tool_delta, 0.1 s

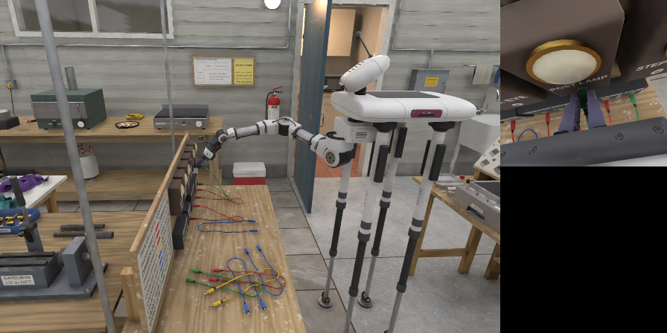R -292 649 1621, -65 76 -5, -5 2 100, 12. Base. Camera 889, 0 37 93, 100 -1 0

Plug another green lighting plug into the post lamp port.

R501500499500500500520 B500500500
